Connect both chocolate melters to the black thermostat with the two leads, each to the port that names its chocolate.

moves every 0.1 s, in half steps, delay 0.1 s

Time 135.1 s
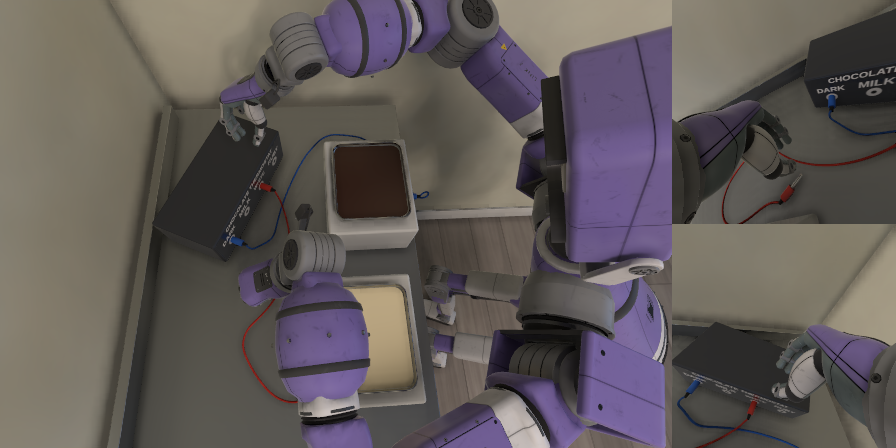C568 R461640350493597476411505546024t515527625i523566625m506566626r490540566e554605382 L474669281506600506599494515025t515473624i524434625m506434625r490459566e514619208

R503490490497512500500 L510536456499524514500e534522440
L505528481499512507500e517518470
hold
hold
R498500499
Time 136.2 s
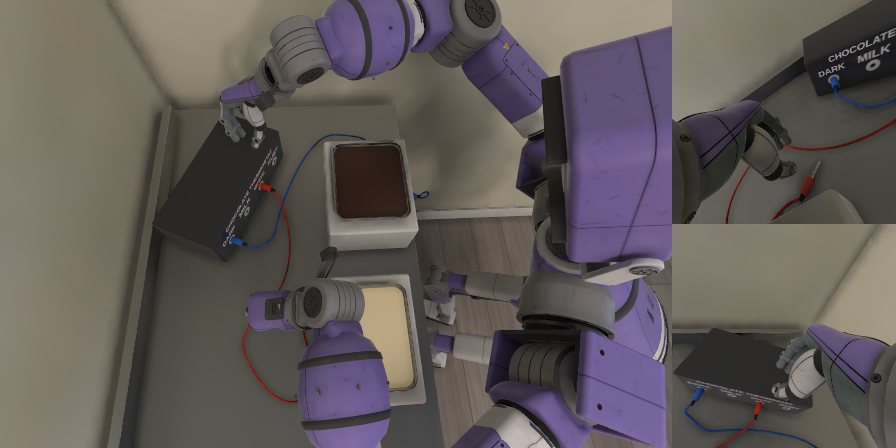C568 R461639349492597476414506550024t515527625i523566625m506566626r490540566e554604381 L475675276499600505600500504029t514480625i522436625m505436626r490459566e519623200

Lt497511501i499505500m499506499
Lt498508500i500505500
Lt498510499
Lt498511498
Lt498510498
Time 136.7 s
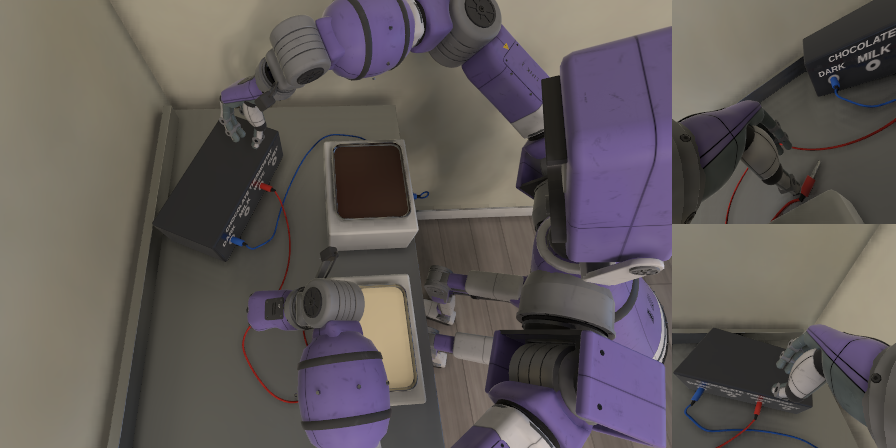C568 R461639349492597476414506550024t515527625i523566625m506566626r490540566e554604381 L475675276499600505600500504046t510504624i521443625m504443625r490459566e519623200

Lt499507498
hold
hold
Lt500501500
hold
L501500498
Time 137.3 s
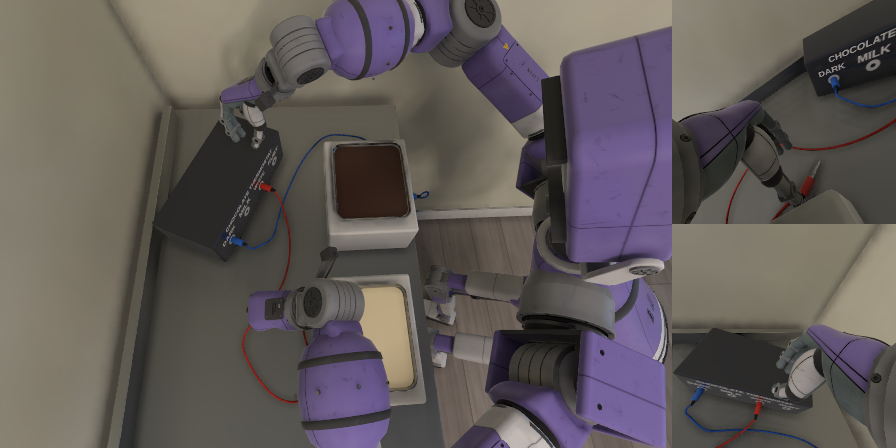C568 R461639349492597476414506550024t515527625i523566625m506566626r490540566e554604381 L475675276499600505600500504053t509511623i521443625m504443625r490459566e519623200

hold
hold
hold
L498516509501498498500
L497534516501496498500
L499542514
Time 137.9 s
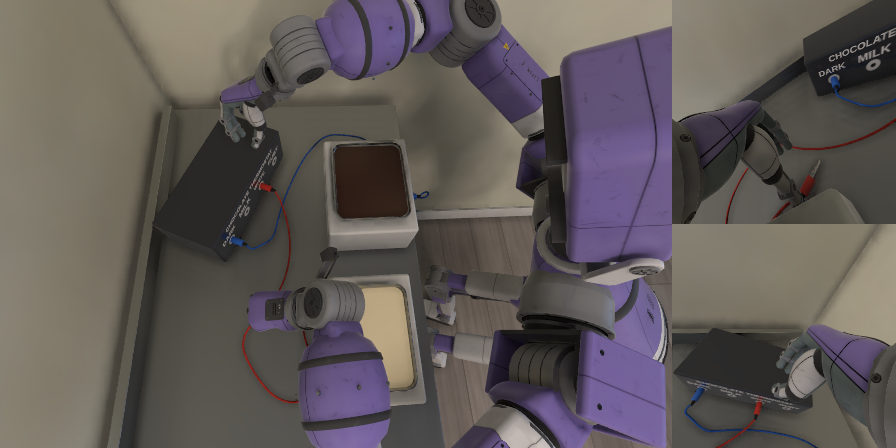C568 R461639349492597476414506550024t515527625i523566625m506566626r490540566e554604381 L475676276500600506600500505053t509511623i521443625m504443625r490459566e518624202

L499536507
L500526500
L500520500
L496512499
L493506499
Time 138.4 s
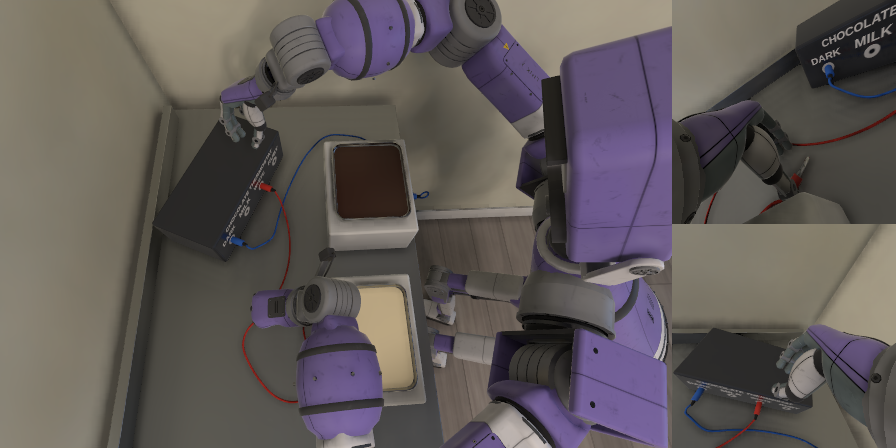C568 R461639349492597476414506550024t515527625i523566625m506566626r490540566e554604381 L475684278500600506600500506053t509511623i521443625m504443625r490459566e516627203

L488502498
L484500500
L483500499
L484500500
L490498500
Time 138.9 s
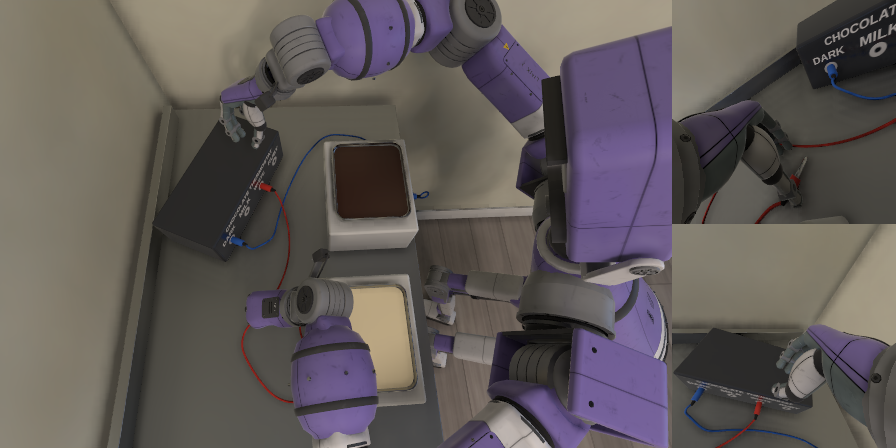C568 R461639349492597476414506550024t515527625i523566625m506566626r490540566e554604381 L472685278500600506600500506053t509511623i521444625m504443625r490459566e516627203

hold
hold
L500500500
hold
hold
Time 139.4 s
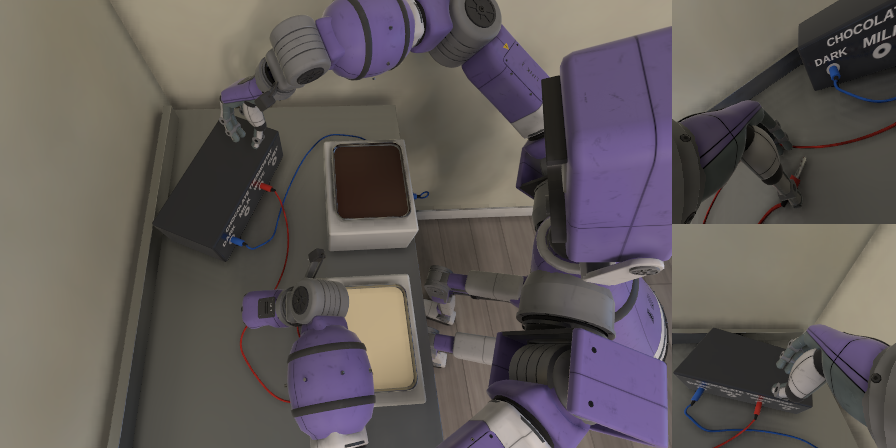C568 R461639349492597476414506550024t515527625i523566625m506566626r490540566e554604381 L471684278500600506600500506053t509511623i521444625m504443625r490459566e516627203

Lt502492501
Lt503483503
Lt503482503
Lt503482501
Lt503485500
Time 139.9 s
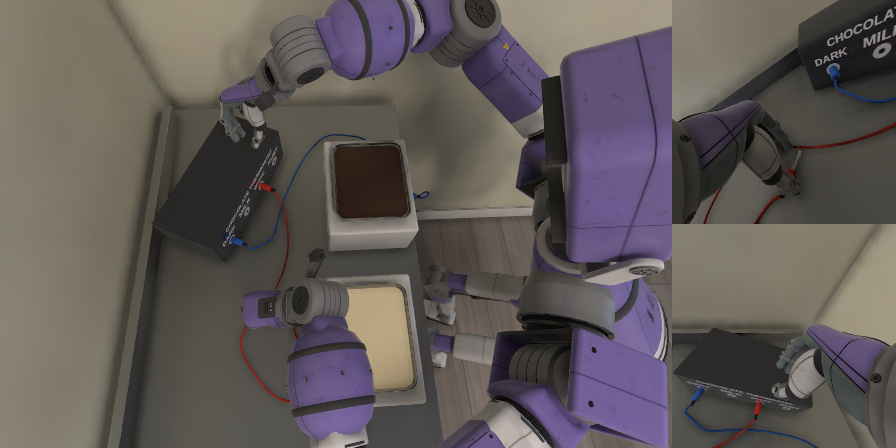C568 R461639349492597476414506550024t515527625i523566625m506566626r490540566e554604381 L471684278500600506600500506036t511494626i521444625m504443625r490459566e516627203

Lt502488499
Lt501492499
hold
hold
hold
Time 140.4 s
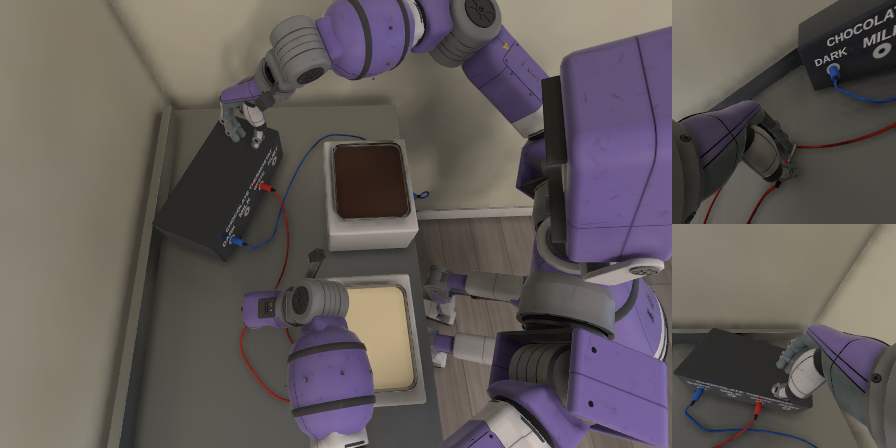C568 R461639349492597476414506550024t515527625i523566625m506566626r490540566e554604381 L471684278500600506600500506021t514479625i521443625m504443625r490459566e516627203

Lt501493500i502490500m502491500
L500500500500498500500
L504500498500486500500i502492500m502492500
L508500496497472500500m501497500e487494523
L511500493497464500500e484488526
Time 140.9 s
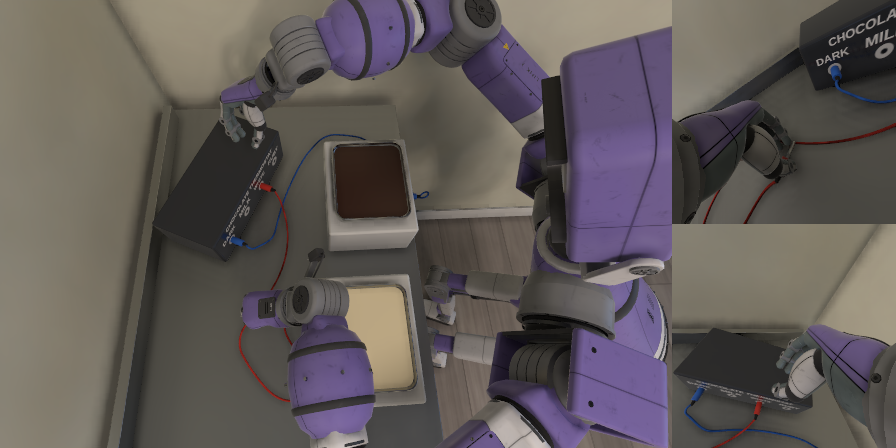C568 R461639349492597476414506550024t515527625i523566625m506566626r490540566e554604381 L471684277500600506600500509024t515473625i523434625m506434625r490459566e516627204

L510500490500460500500
L510500488500460500500
L511500486500462500500
L509500486500462500500
L505502484500464500500
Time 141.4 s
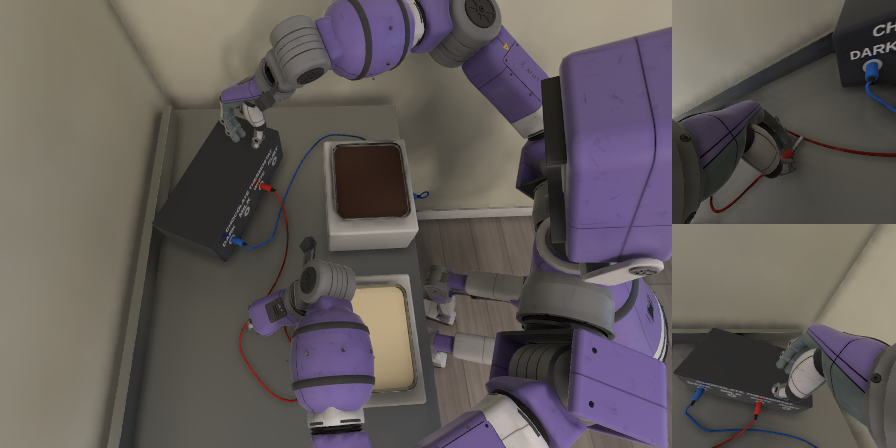C568 R461639349492597476414506550024t515527625i523566625m506566626r490540566e554604381 L474684274498600505589500545024t515472625i524433625m506434625r490459566e512626210

L500504484498472499500
L496504486498482499500
L495502491500490500500
hold
hold
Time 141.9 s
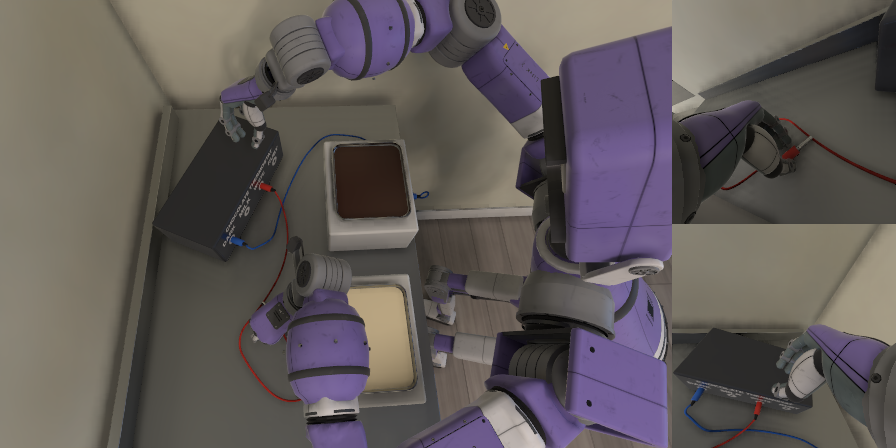C568 R461639349492597476414506550024t515527625i523566625m506566626r490540566e554604381 L474685271497600504579500561024t515472625i524433625m506434625r490459566e511627212

hold
hold
hold
hold
L506502499498492499500
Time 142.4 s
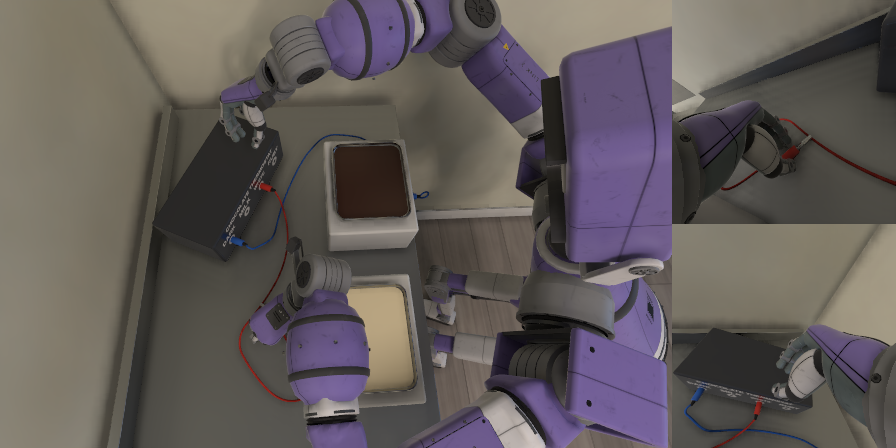C568 R461639349492597476414506550024t515527625i523566625m506566626r490540566e554604381 L474685271497600504579500561024t515472625i524433625m506434625r490459566e511627212

L508502499498486499500
L506502499500488500500
Lt500501500
hold
hold
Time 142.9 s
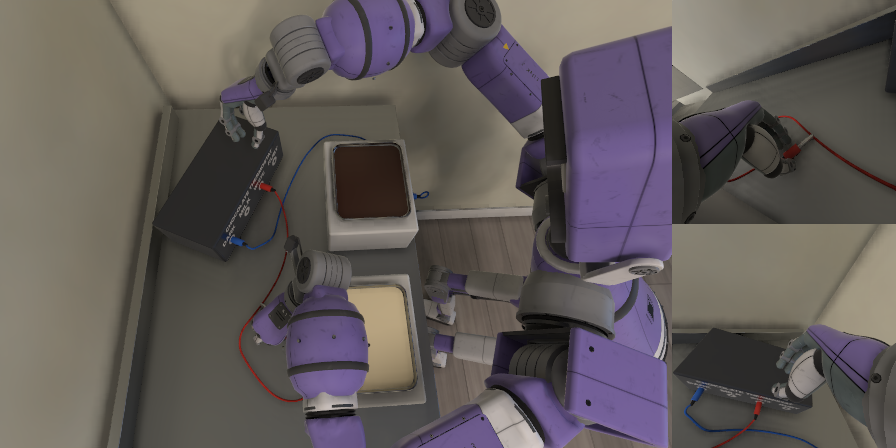C568 R461639349492597476414506550024t515527625i523566625m506566626r490540566e554604381 L475685271497600504575500566024t515472625i524433625m506434625r490459566e511627213

Lt500495500i500505500m500504500
hold
Lt500495500i500505500m500504500
Lt500494500i500505500m500504500
Li500505500m500504500
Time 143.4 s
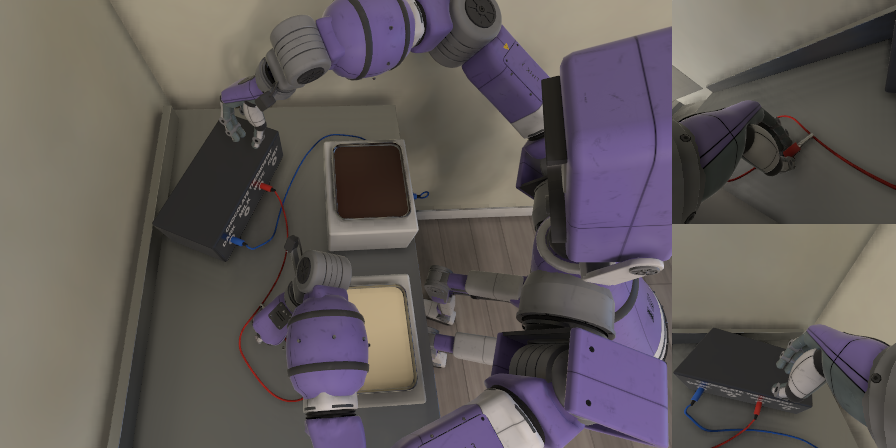C568 R461639349492597476414506550024t515527625i523566625m506566626r490540566e554604381 L475685271497600504575500566015t515469625i524439625m506438625r490459566e511627213

Li500506500m500504501
Lt500499499i500500499m500504500
Lm500505500
Lm500505500
Lm500505500
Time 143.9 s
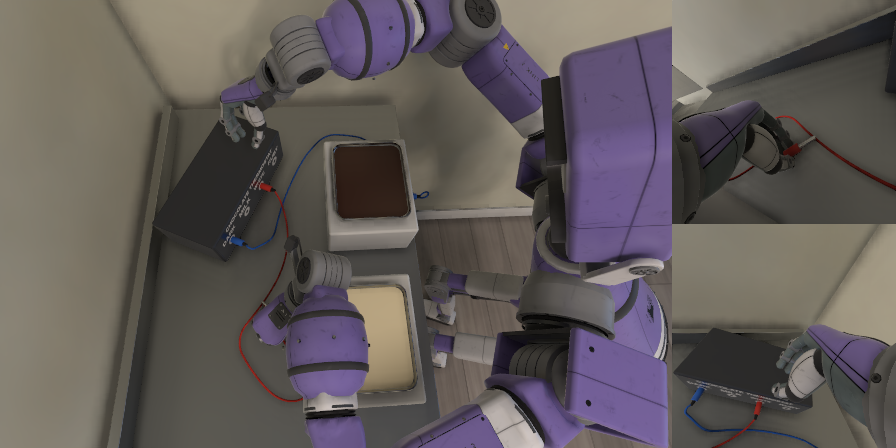C568 R461639349492597476414506550024t515527625i523566625m506566626r490540566e554604381 L475685271497600504575500566011t515468625i524440625m506445625r490459566e511627213

Lt500494499i499501500m500501499
Lt500490497i499504499m500502498r500500497
Lt500489497
Lr500500497
L500500500r500500497
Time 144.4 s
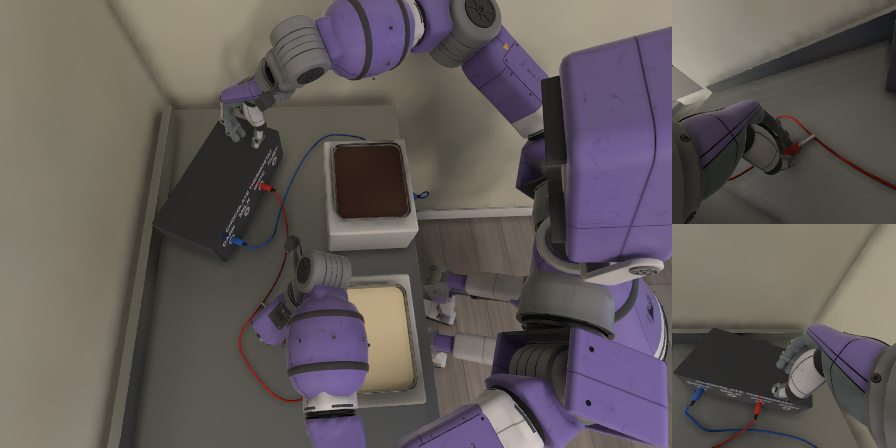C568 R461639349492597476414506550024t515527625i523566625m506566626r490540566e554604381 L475685271497600504575500566008t515466624i523441625m506445625r490459564e511627213

hold
Lr500500497
L499488502t501485495i499506498m500506497r500500497
L499468504t502479492i499510497m499509495
L498452527503500497500t502479492r500499498
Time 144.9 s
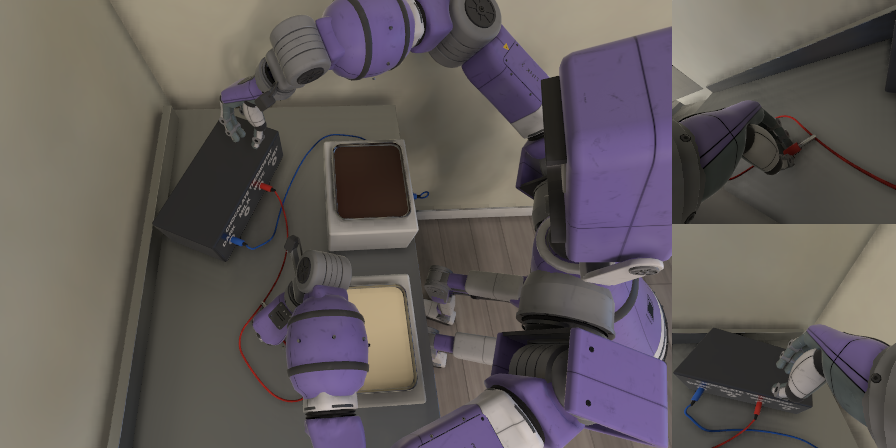C568 R461639349492597476414506550024t515527625i523566625m506566626r490540566e554604381 L475684271497600504575500566008t515465624i523441625m506445625r490459559e511627213

Re500500500 L499452564506498492500r500499498e484464551
L501462594511498486500e479456576
L505470608517496483500t502479492r500499499e480470582
L512470608521496478500e482488579
L520468605526494475500e487494570
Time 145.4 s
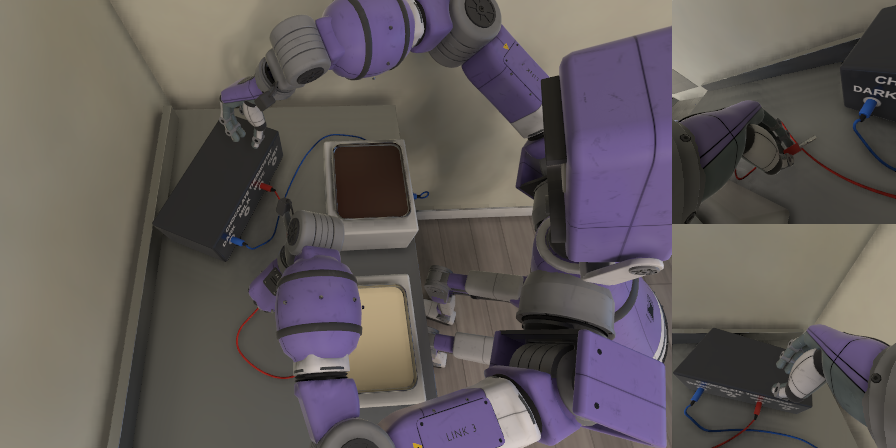C568 R461639349492597476414506550024t515527625i523566625m506566626r490540566e554604381 L476673291507599513573486567006t515465624i524441625m506445625r490458557e506619230

L525450580527494473500
L531422551528494472500
L540404520527494473500e513458485
L552402506529494474500e517454470
L568416496527494476500e517464460
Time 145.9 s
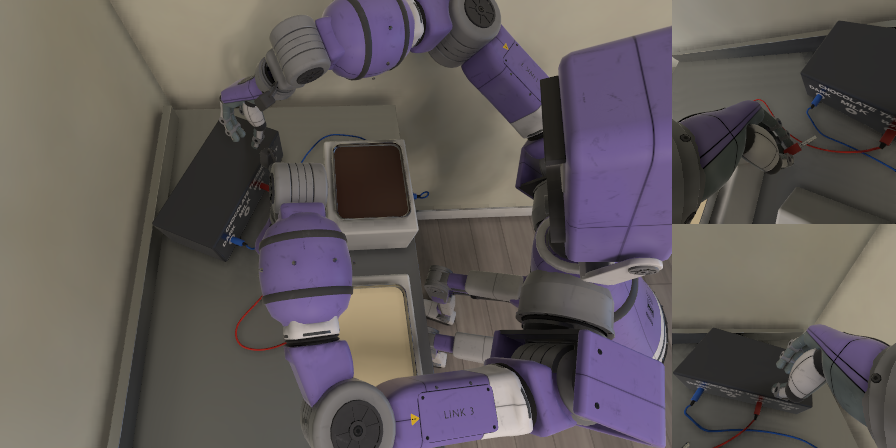C568 R461639349492597476414506550024t515527625i523566625m506566626r490540566e554604381 L485655307528589536562454564006t515464624i524441625m506445625r490458556e507612233

L584438489523496478500
L599456486518496481500
L611474490510498488500
L615486496506500492500
L618492498504500495500e510484485
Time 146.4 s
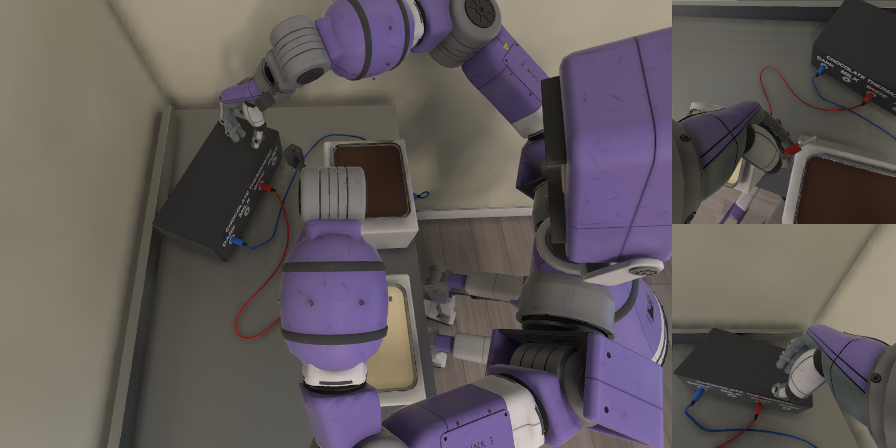C568 R461639349492597476414506550024t515527625i523566625m506566626r490540566e554604381 L509642306539577551552436557006t515464624i524441625m506445625r490458556e511609224

L605494498504500495500e510480490
L581496496
L551498498500500497500
R500500500 L524500499
hold
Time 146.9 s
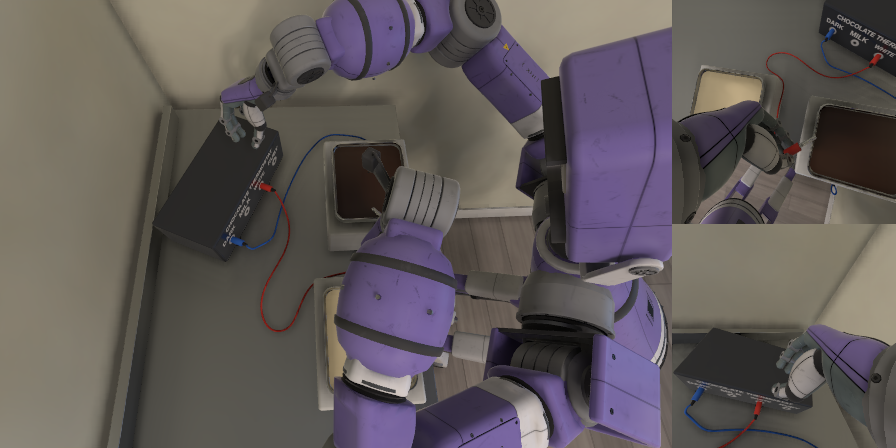C568 R461639349492597476414506550024t515527625i523566625m506566626r490540566e554604381 L530640305540575553550434555006t515464624i524441625m506445625r490458556e512605223

hold
hold
B499499502
B497496510
B493491522
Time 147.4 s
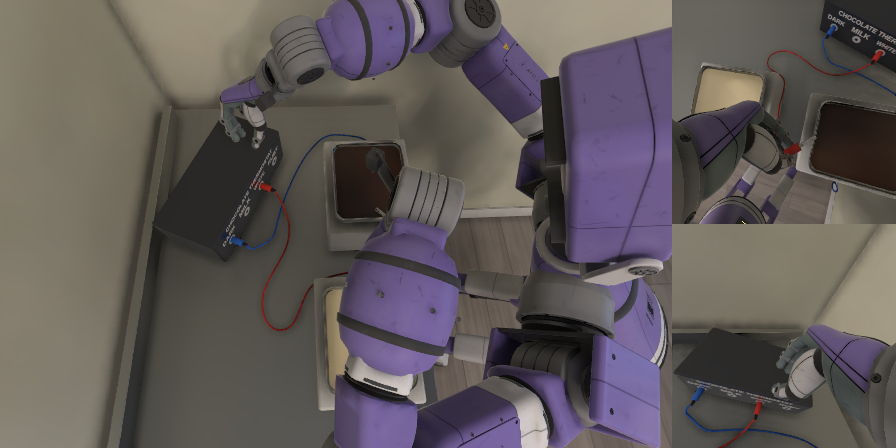C568 R461639348492597476414506550024t515527625i523566625m506566626r490540566e554604380 L530641305541575553550433556006t515464624i524441625m506445625r490458556e513605223

B489486535
B485481546
B482477556
B480474563
B478470572
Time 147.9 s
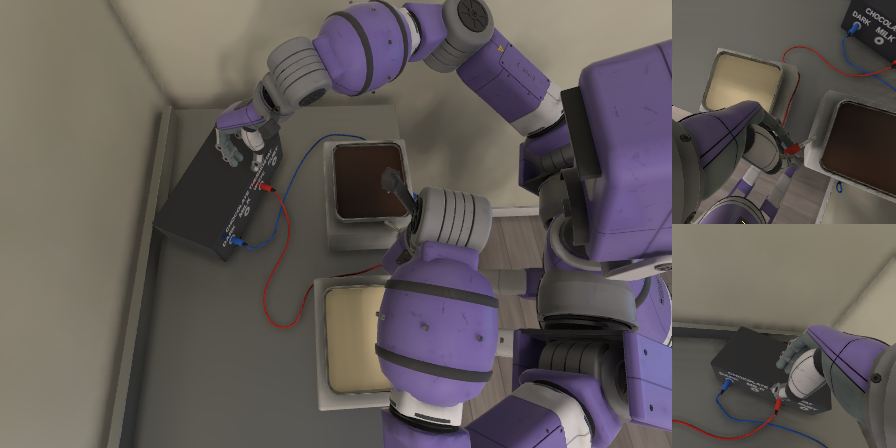C568 R462639331496597475407506537024t515527625i523566625m506566626r490540566e549604376 L537641298532575558541433562006t515464624i524441625m506445625r490458556e535605213

B476467577
B475465582
B475466582
B476466582
B476466580
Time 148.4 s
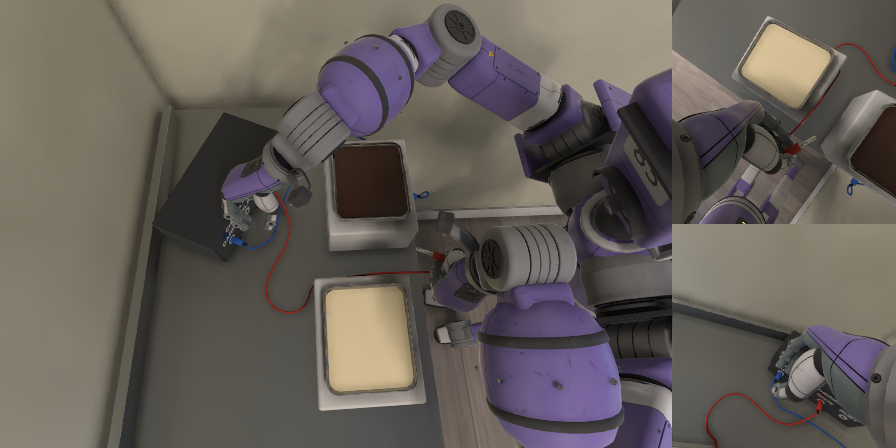C568 R471639303503597474401506512024t515527625i523566625m506566626r490540566e543604369 L551640290516575565524433571006t515464624i524441625m506444625r490458556e567605207

B477468577
B478470572
B480473566
B482476557
B485481547
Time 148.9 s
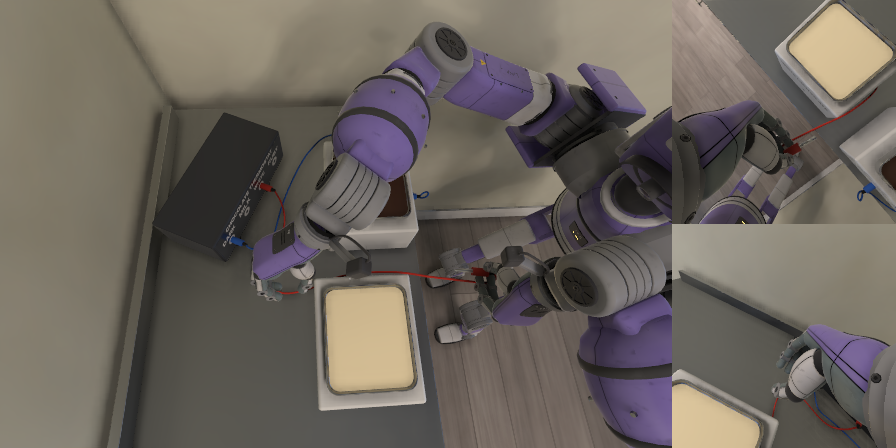C568 R488639274510597476402506483024t515527625i523566625m506566626r490540566e539604357 L569640285497575567503433575006t515464624i524441625m506444625r490458556e610605211

B488485537
B492490525
B496495513
hold
hold
